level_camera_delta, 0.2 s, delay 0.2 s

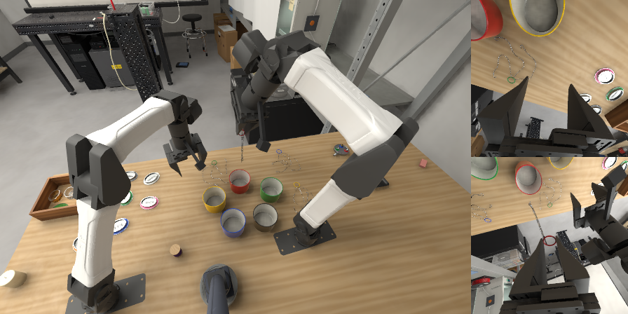R 19 366 418, -35 87 36, -91 -22 -35, 23. L -154 533 406, -1 100 1, -90 -1 -44, 75. Camera 643, 0 75 66, 100 0 0

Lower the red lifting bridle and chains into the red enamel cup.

R496502487497499500490 L500500500500500500500
